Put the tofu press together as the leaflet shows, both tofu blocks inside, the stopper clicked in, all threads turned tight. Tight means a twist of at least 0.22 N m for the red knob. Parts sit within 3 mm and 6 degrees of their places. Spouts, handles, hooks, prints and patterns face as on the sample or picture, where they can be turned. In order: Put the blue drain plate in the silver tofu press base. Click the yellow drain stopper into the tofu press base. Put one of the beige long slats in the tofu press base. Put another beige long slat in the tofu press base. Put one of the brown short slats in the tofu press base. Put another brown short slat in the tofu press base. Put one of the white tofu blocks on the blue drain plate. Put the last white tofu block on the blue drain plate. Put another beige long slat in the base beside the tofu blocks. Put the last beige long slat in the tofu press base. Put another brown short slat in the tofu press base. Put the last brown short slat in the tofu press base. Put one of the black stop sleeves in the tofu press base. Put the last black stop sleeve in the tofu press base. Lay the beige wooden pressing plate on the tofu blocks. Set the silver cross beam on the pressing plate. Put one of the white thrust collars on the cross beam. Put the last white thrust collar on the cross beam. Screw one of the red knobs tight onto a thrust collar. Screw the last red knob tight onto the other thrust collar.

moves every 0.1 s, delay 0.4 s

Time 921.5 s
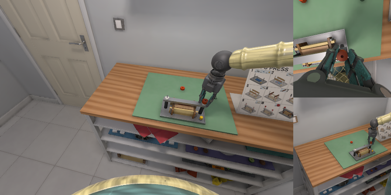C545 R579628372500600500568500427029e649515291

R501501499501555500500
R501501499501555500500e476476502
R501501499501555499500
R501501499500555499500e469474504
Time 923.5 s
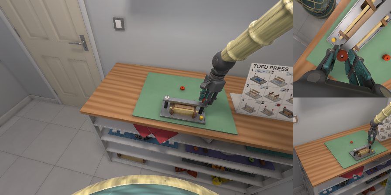C545 R579628372499600500482500598029e588473300

R499500499500536500500
R499500499500542500500e468496505
R499500500500537500500
R499500500500527500500
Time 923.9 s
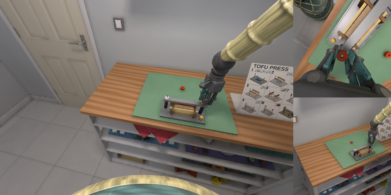C545 R579628372499600500491500600029e585473301

R499500500500515500500
hold
hold
R499500500500514500500
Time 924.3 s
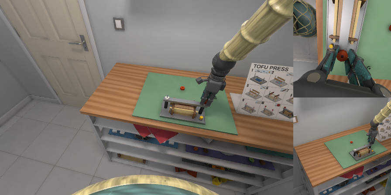C545 R580628372499600500545500589029e574471303

R499500500500530500500e478500504
R498500500500543500500
R499500500500550500500
R499500501500543500500e466503506
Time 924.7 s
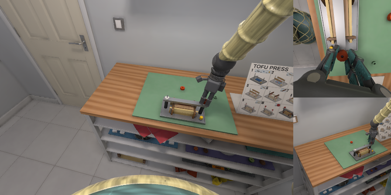C545 R580628372499600500557500582029e570471304

R499500501500532500500
R499500501500517500500
R499500501500505500500
hold
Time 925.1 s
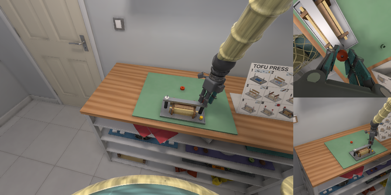C545 R579628372499600501593500536029e557471306

hold
R499500501500500500510
hold
R500500500500499500500
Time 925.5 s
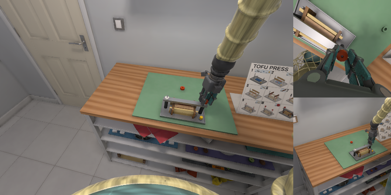C545 R580628372500600501600500507029e550472308

hold
R501500499500492500500
R500500500500478500500
R499500500500464500500e531497495
